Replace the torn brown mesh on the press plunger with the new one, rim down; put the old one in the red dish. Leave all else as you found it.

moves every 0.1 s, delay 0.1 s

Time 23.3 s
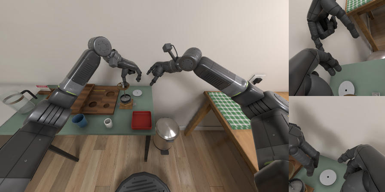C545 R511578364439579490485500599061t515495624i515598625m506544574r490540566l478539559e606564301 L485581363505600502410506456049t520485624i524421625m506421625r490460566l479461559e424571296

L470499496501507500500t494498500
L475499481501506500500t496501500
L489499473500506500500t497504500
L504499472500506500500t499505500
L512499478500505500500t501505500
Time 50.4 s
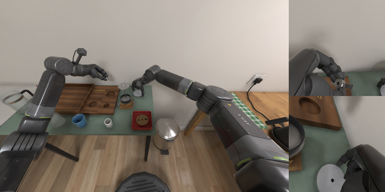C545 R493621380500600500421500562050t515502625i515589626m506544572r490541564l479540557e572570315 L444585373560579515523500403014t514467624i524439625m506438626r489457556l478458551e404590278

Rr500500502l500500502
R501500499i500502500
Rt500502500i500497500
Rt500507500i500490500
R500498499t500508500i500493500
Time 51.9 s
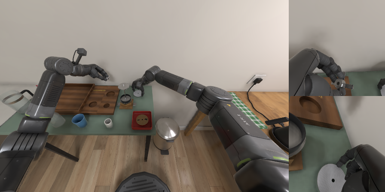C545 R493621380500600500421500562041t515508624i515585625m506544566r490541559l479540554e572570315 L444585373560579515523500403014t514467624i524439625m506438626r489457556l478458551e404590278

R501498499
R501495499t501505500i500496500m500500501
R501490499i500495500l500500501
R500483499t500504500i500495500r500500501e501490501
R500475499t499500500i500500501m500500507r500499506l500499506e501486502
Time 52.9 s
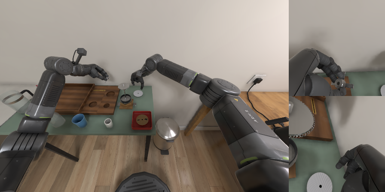C545 R492605379500600500420500560035t515512624i515581625m506544574r490540566l478539559e573562316 L444585373560579515523500403014t515467624i524439625m506438626r489457556l478458551e404590278

hold
R501502499t500494500i500506500 Lt499493498
R501508499t500488500i500512500
R502513500t500485500i500515500
R502516501
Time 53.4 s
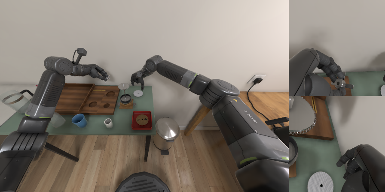C545 R493608380499600500420500560051t515502624i515593625m506544574r490540566l478539560e573564316 L444585373560579515523500403013t514467624i524439625m506438626r489457556l478458551e404590278

R502512500
R501506499
hold
hold
R501503499500501499500t500504500i500496500
R501509499t500505501i500496501
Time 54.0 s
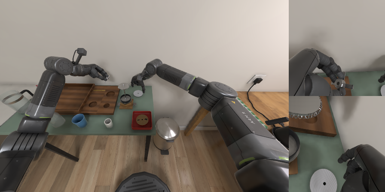C545 R493612380500600500420500560059t515496624i515597625m506544574r490540566l478539560e573566316 L445585373560579515523500403013t514467624i524439625m506438626r489457556l478458551e404590278

R501516499500502499500t500502500i500498500
R501519498t500503500i500497500
R501517498t500505500i500495500m500500497r500500498l501500498
R500511499501501500500t500501500i500499500m500500501r499500500l501500500
R500506499t500498500i500502500m500500501r500500501
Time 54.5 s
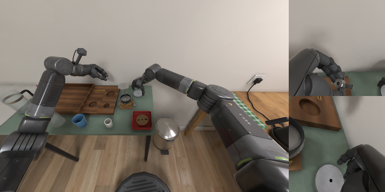C545 R493620380501600500421501562049t515503625i515591626m506544573r490540565l479539559e572570315 L444585373560579515523500403013t514467624i524439625m506438626r489457556l478458551e404590278

R500504498l500500501
hold
hold
Rt500502500i500499500
Rt500508500i500493500
Rt500511500i500489500
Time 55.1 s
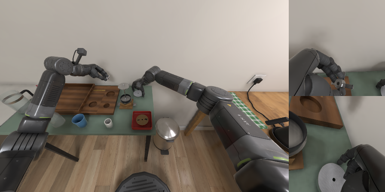C545 R493622380501600500422501562052t515501625i515593626m506544574r490540566l479539560e572570315 L444585373560579515523500403013t514467624i524439625m506438626r489457556l478458551e404590278

Rt500501500i500501500
Rt500504500i500497500m500500498r500500498l500500499 Lt501493499
Ri500496500m500500497r500500497l500500497
Rm500500497
Rt500505500i500495500m500500497r500500497
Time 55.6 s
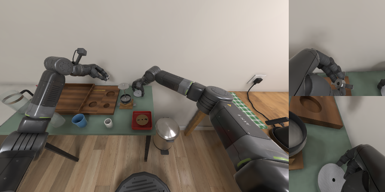C545 R493622380501600500422501562043t515507625i515587626m506544572r490540564l479539558e572570315 L444585373560579515523500403014t514467624i524439625m506438626r489457556l478458551e404590278

Rm500500497r500500497l501501498
Rt500506500m500500497l501501498
Ri501495500m500500497r499501498l500501498
Rm500500497r499501498l500501498
R501498499
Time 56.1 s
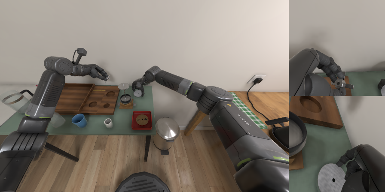C545 R493622380501600500422501562043t515507625i515587626m506544567r490541560l479541554e572570315 L444585373560579515523500403014t514467625i524439625m506438626r489457556l478458551e404590278

R501497499t500505500i500496500r500501499
R501494499
R500490499i500496500m500500501l500499500
R500483499t501504500i500496500r500500501l500499501
R500475499500499501500t500504500i500496500e501486502
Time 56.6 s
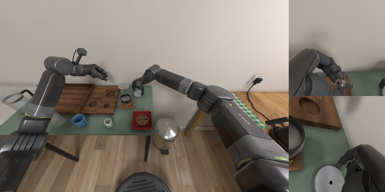C545 R493618380501600500422501562036t515512625i515583626m506544567r490542559l478540554e572569315 L444585373560579515523500403014t514467625i524439625m506438626r489457556l478458551e404590278

R500464498500498501500i500496500m500500501
R499454497500497500500t500499500i499500500m500500506r500499503l500499503
R499465497i500501500m500500506
Ri500502500m500500506
Rr500500502l501500502
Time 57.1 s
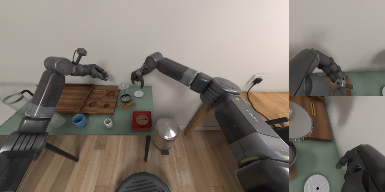C545 R493603379501600500420500560035t515512625i515581626m506544573r490540563l478539557e573561316 L444585373560579515523500403014t514467625i524439625m506438626r489457556l478458551e404590278

Rt500499500i500501500m500500501r500500502
R501501499t500493500i500507500r500500502l501500502
R501503499t500488500i500512500r500500502
R502510499t500486500i500514500
R502518500
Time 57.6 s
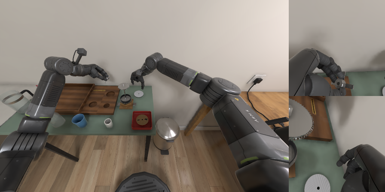C545 R493605379500600500420500560052t515501625i515593626m506544574r490540566l479539559e573562316 L445585373560579515523500403014t514467625i524439625m506438626r489457556l478458551e404590278

R502520500
R501515500500500501500
R501508500
hold
hold
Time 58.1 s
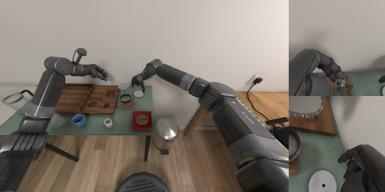C545 R493612380500600500420500560059t515496625i515597626m506544574r490540566l479539559e573566316 L445585373560579515523500403014t514467625i524439625m506438626r489457556l478458551e404590278

R501503497500501500500
R503509496500502500500
R504516496t500505501i500495501m500500498r500500499l500500499
R503519497500502500500t500501500i500499500m499500500r500500501l500500501
R502516497i500499500m500500501r500500501l500500501
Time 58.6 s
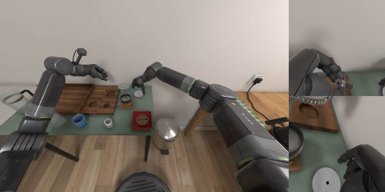C545 R494618379500600500421500562055t515499625i515594626m506544573r490540565l479539559e574569315 L444585373560579515523500403014t514467625i524439625m506438626r489457556l478458551e403590278

R501511498t500503500i500497500m500500499r500500498l500500499
R501506499t500500499i500500499m501500500r500499500l500500499
R500504499t500501500i500499500r500499500
Rt500505500i500496500m500500498r500500499l500500499
Rt500501500i500499500m500500501r500501500l500500501
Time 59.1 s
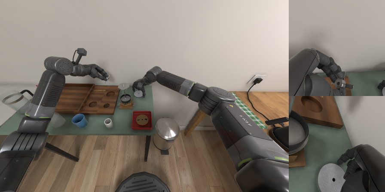C545 R494622378500600500422500562053t515500625i515593626m507544573r490540565l478539559e574571314 L444585373560579515523500403014t514467625i524439625m506438626r489457556l478458551e404590278

Rt500501500i500499500
Rt500505500i500495500m500500502
Rt500507500r500500501
Rt500504500i500497500m500500499r500500499l501500499
Rt500499500m499500500r500500501l501500500
Rt500502500i500497500m500500499r500500499
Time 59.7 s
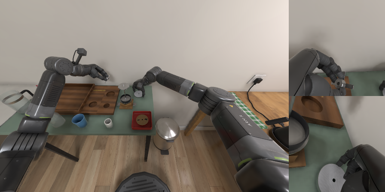C545 R494622378500600500422500562045t515506625i515588626m506543574r490540566l479539560e574571314 L444585373560579515523500403014t514467625i524439625m506438626r489457556l478458551e404590278

Rt500505500i500495500m500500497r500500498l500500498
Rt500505500r500500497
Rt500505500i500495500m500500497r500500497l500500497
Rt500505500m500500497r500500497l501500497
Rm500500497r500500497
Rm500500497l500501498
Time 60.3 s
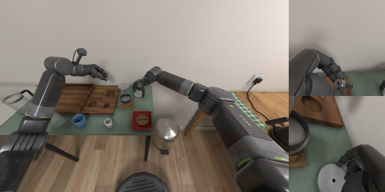C545 R494622378500600500422500562043t515507625i515586626m506544569r490540561l479539555e574571314 L444585373560579515523500403014t514467625i524439625m506438626r489457556l478458551e404590278

R501498499r499501498
R501497499
R501493499t500504500
R500490499
R500483499t500504500e499490502
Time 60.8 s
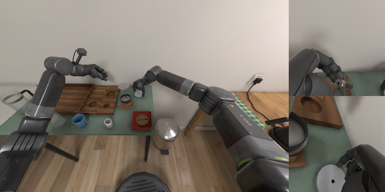C545 R494620378500600500422500562038t515510625i515583626m506544567r490541559l478540554e574570315 L444585373560579515523500403014t514467625i524439625m506438626r489457556l478458551e404590278

R500475499500499500500t500504500i500496500r500500501e500486503
R500463498500498500500t500504500e500481503
R499463497500497500500t500499500i500501500m500500506r500499504l500499503 Lt501492497
R499475498t500499500i500502500
Rm500500506
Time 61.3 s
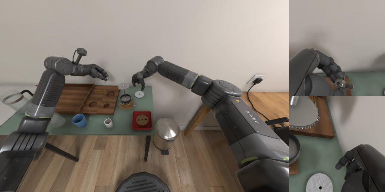C545 R494606378500600500420500560035t515512625i515581626m506543572r490540563l478539557e575563316 L444585373560579515523500403013t514467624i524439625m506438626r489457556l478458551e404590278

Rr500500502l501500502
R501501499t500496500i500504500r500500502
R501505499t500490500i500510500r500500502l501500502
R502510500t500485500i500514500r500500502
R502513501i500512500l500500501
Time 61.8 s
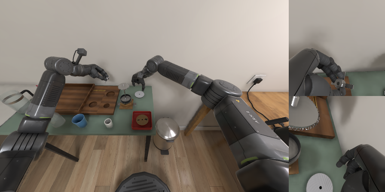C545 R494608378500600500420500560049t515503625i515591626m506543574r490540566l479539559e575564316 L444585373560579515523500403013t514467624i524439625m506438626r489457556l478458551e404590278

R501513501
R501508500
hold
hold
hold
R501504497500501500500t500503500i500497500
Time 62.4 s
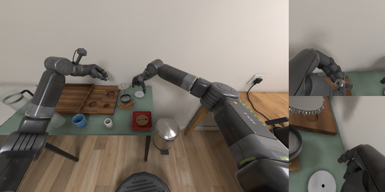C545 R494612379500600500420500560059t515496625i515598626m506543574r490540566l479539560e574566315 L444585373560579515523500403013t514467624i524439625m506438626r489457556l478458551e404590278

R503509496500502500500i500496500
R504516495500502500500t501500500i500499500
R504518496t500505500i500497500m500500499r500500498l500500499
R503517497500501500500t500501500i500500499m500500501r500501500l501500500
R501511499t500503500i500498500m500500499
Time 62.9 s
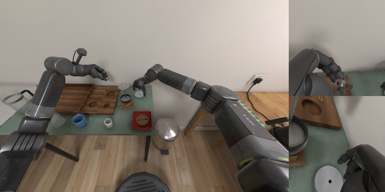C545 R496619377500600500421500562052t515501625i515593626m506543574r490540565l478539559e576570314 L444585373560579515523500403013t514467624i524439625m506438626r489457556l478458551e403590278

R500507499t500498500i500501500m500500501r500500501
R500503499
R501501499
hold
Rt500505500i500496500
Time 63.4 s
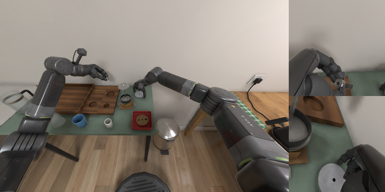C545 R496622377500600500421500562055t515499625i515594626m506543575r490540566l479539560e576571314 L444585373560579515523500403013t514467624i524439625m506438626r489457556l478458551e404590278

Rt500510500i500490500
Rt500511500i500490500
Rt500501500i500499500m500500499
Rt500503500i501497500m500500497r500500498l500500498
Rr500500497l500500497
Rt500505500i500495500m500500497
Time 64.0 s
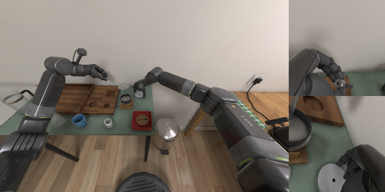C545 R496622377500600500421500562044t515506625i515587626m506543573r490540565l479539559e576571314 L444585373560579515523500403013t514467624i524439625m506438626r489457556l478458551e404590278

Rt500505500i500495500m500500497r500500497l500500497
Rm500500497r500500497
Rt500505500m500500497
Rt500506500i500495500m500500497r500501498l500501498
Rt500505500
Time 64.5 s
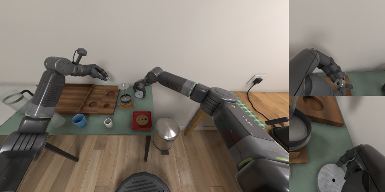C545 R496622377500600500421500562043t515507625i515586626m506544568r490540561l479539555e576571314 L444585373560579515523500403013t514467624i524439625m506438626r489457556l478458551e404590278

R500497499
R500495499i500496500r500501499
R500492499
R501488499i500496500
R501479499t500504500i500496500m500500501l500500501
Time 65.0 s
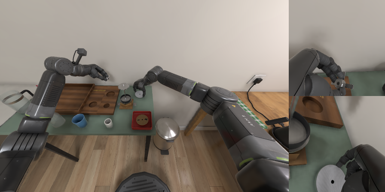C545 R496619377500600500422500562037t515511625i515583626m506544567r490542559l478540554e576570314 L444585373560579515523500403013t514467624i524439625m506438626r489457556l478458551e404590278

R500469499501499500500t500504500i500496500r500500501e501483503
R498457497501497500500t500504500i500496500e500477504
R498459497500497500500t500499500i500501500m500500506r500499504l500499503
R499475497m500500506
R500492498m500500506
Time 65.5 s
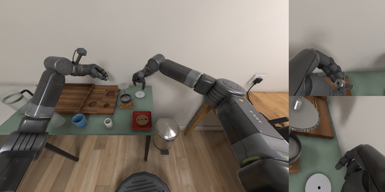C545 R495603377500600501420500560034t515513625i515581626m506543572r490541563l478539557e577561316 L445585373560579515523500403013t514467624i524439625m506438626r489457556l478458551e404590278

Rr500500502l501500502
Rt500499500i500501500m500500501r500500502
R501501499t500493500i500506500r500500502l501500502
R501504499t500488500i500512500
R502511500t500486500i500514500
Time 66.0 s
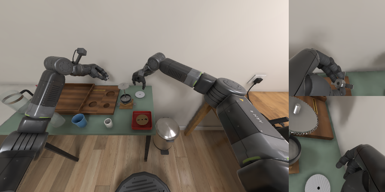C545 R495604377500600500420500560044t515506625i515587626m506543574r490541565l479539559e577562315 L444585373560579515523500403013t514467624i524439625m506438626r489457556l478458551e404590278

R502518501
R502520501
R501514500 Lt500493499i499504499
R501507499
R501502499
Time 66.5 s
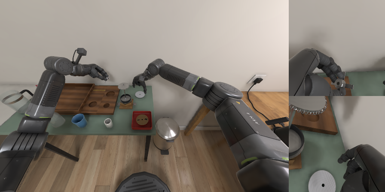C545 R496611377500600500420500560059t515497625i515597626m506543574r490541565l479539559e577566315 L445585373560579515523500403014t514468624i523440625m506438626r489457556l478458551e404590278

hold
hold
R501503499500501500500
R501508498i500499500
R502515497500502501500t500505501i500495501m500500498r500500499l500500499
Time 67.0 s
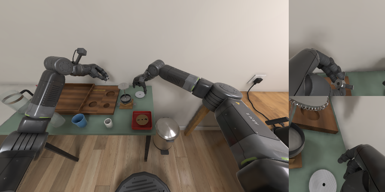C545 R496613377500600500420500560059t515496625i515597626m506543574r490541565l479539559e577567315 L444585373560579515523500403014t514468625i523440625m506438626r489457556l478458551e404590278

R502518497501502501500t500501500i500499500m500501500r500499501l500500501
R502516497501502501500i500499500l500500501
R501511498t500503500i500497500m500500499r500500499l500500499
R501508499t500500499i500500499m500499500r499500500l500500499
R501506499t500501500i500499500
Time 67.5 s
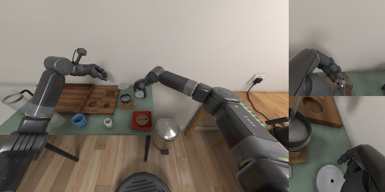C545 R496621377499600501422499562053t515500625i515593626m506544573r490540565l479539559e578571314 L444585373560579515523500403014t514468625i523440625m506438626r489457556l478458551e404590278

R500504499t500504500i500496500m500500498r500500499l500500499
Rt500501500i500501500m500500501r500500501l500500501
R500500499i500501500
Rt500499500r500500501
hold
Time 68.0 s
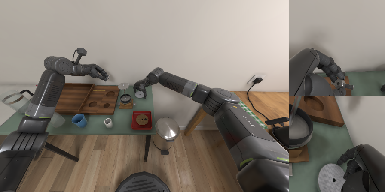C545 R496622377499600501422499562054t515500625i515594626m506543575r490540566l478539560e578571314 L444585373560579515523500403014t514468625i523440625m506438626r489457556l478458551e404590278

R501500499
R501500499500500500500
Rt500505500i500495500 Lt501492497i500502499
Rt500510500i500490500
Rt500511500i500489500
Rt500503500i500499500m500500499
Rt500506500i500497500m500500497r500500498l501501498
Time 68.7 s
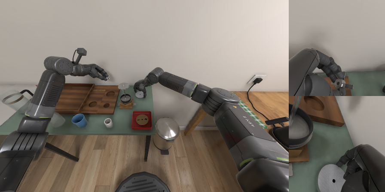C545 R496622377499600500422499562045t515505624i515587626m506543574r490540566l478539560e577571314 L444585373560579515523500403013t514467624i524439625m506438626r489457556l478458551e403590278

Rr500500497
Ri500495500m500500497r500500497l501500497
Rt501507500i501495500m500500497r500500497l500500498
Rm500500497r500500497l500500498
Ri501495500m500500497l500500498
Rt500507500m500500497r500501498l500501498
hold
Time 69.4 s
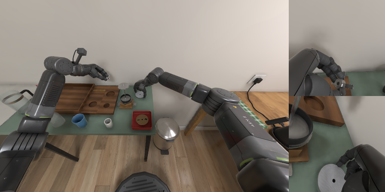C545 R496622377499600501422499562044t515505624i515585626m506543568r490540561l479540555e577571314 L444585373560579515523500403013t514467624i524439625m506438626r489457556l478458551e404590278

hold
R500499499i500495500m500501499r500501499
R501498499m500501500
R500496499t501506500i500496500
R500494499
R500491499m500500501
R501490499t500505500e500493501
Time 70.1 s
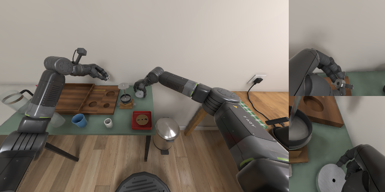C545 R496620377499600501422499562044t515506624i515586625m506544567r490541560l478541554e578571314 L445585373560579515523500403013t514467624i524439625m506438626r489457556l478458551e404590278

R501488499r500500501
R501486499
R500489499
R500492499
hold
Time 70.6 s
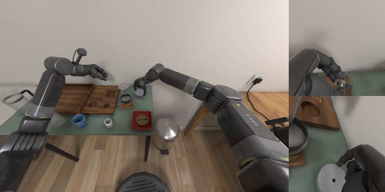C545 R496616377499600501422499562044t515506624i515586625m506544567r490541560l478541554e578568314 L444585373560579515523500403013t514467624i524439625m506438626r489457556l478458551e404590278

hold
hold
R501490499500499500500
R500480499
R497464497500497500500
R494454494500496500500
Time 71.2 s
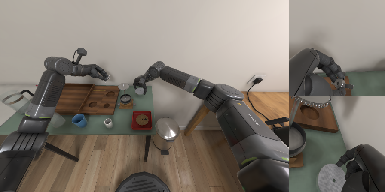C545 R496610377499600501421499561044t515506624i515586625m506544567r490541560l478541554e578565315 L444585373560579515523500403013t514467624i524439625m506438626r489457556l478458551e403590278

R491447493501495500500e494475504
R489448490500495500500e491473504
R485449488500496499500
R481450485500496500500
R477459482500496500500
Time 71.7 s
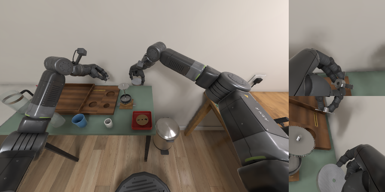C545 R490585372499600501416499555044t515506624i515586625m506544567r490541560l478541554e573552316 L444585373560579515523500403013t514467624i524439625m506438626r489457556l478458551e403590278

R474470480500495500500
R479488484
R487503489500498500500
R496507494
hold
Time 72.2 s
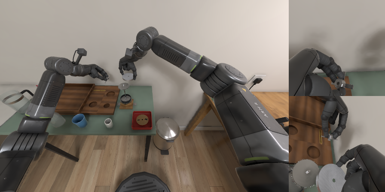C545 R481577365500600501413499550044t515506624i515586625m506544567r490541560l478541554e568549317 L445585373560579515523500403013t514467624i524439625m506438626r489457556l478458551e404590278

R501499499 Lt502493498i499503499
hold
hold
R498500495
R496500490
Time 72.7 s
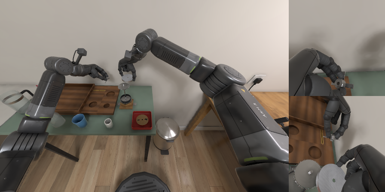C545 R480577365499600501413499550044t515506624i515586625m506544567r490541560l478541554e568549317 L445585373560579515523500403014t515467624i523439625m506438626r489457556l478458551e404590278

R492500483
R490499479e499496500
R490500480
R492502484
R496505491 Lt500492498
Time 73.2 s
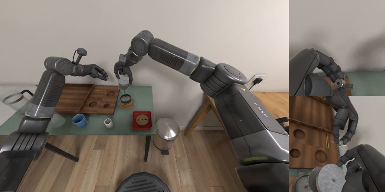C545 R476578357499600501413499550044t515506624i515586625m506544567r490541560l478541554e568549317 L445585373560579515523500403014t515467624i523439625m506438626r489457556l478458551e404590278

R498506495500499500500
R500505498
R501503499
hold
hold
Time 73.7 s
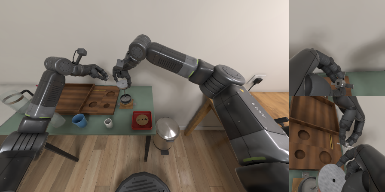C545 R475581355499600501413499549044t515506624i515586625m506544567r490541560l478541554e568550317 L444585373560579515523500403013t515467624i523439625m506438626r489457556l478458551e404590278

hold
R501500499
R501500499500501500500
R501502499
R501503499
R501505499
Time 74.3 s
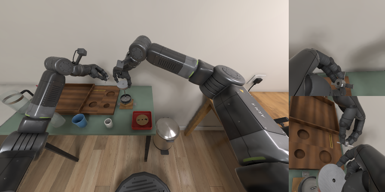C545 R475582355500600501413499550044t515506624i515586625m506544567r490541560l478541554e568551317 L444585373560579515523500403013t515467624i523439625m506438626r489457556l478458551e404590278

R501506499 Lt499493498
R501505499
R501503499t499503500i500497500
Rt500501500i500499500
Rt500499500i500501500
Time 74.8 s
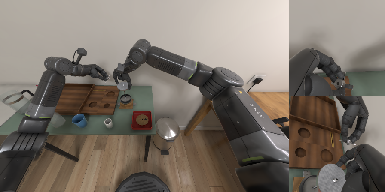C545 R475584355499600501413499550046t515505624i515587625m506544567r490541560l478541554e569552317 L444585373560579515523500403013t514467624i523439625m506438626r489457556l478458551e404590278

Rt500499500i500501500
Rt500498500i500502500
Rt500497500i500503500
Rt500494500i500506500m500500501r500500501l500500501
Rt500493500i500508500m500499504r500500502l500499502
Ri500506500m500499505l500499504
Rt500498500m500500505r500500502l501498503
Rr500500502l501499503
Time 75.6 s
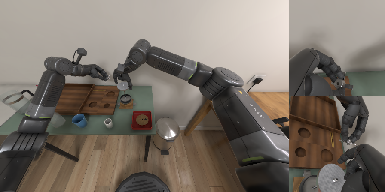C545 R475584355500600501413499550058t515497624i515596625m506543572r490541563l478539558e569552317 L444585373560579515523500403013t514467624i523439625m506438626r489457556l478458551e404590278

Rr500500502 Lt501493498
Rm500500501r500500502
hold
Rr500499501
Rr500499501
R501497499
R501493499
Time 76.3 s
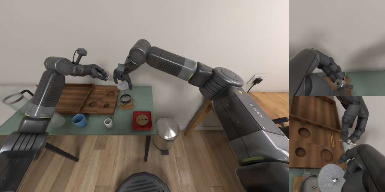C545 R475584355500600501413499550058t515497624i515597625m506544574r490540566l479539559e569552317 L444585373560579515523500403014t514467624i523439625m506438626r489457556l478458551e404590278

R503487499500501501500 L502496498500501501500
R506481500498504503500 L505493497500503503500
R512480502496508506500 L510487494500505507500
R519484504494511508500 L516481491501508511500
R525490506493513509500e526502495 L521478489501510514500
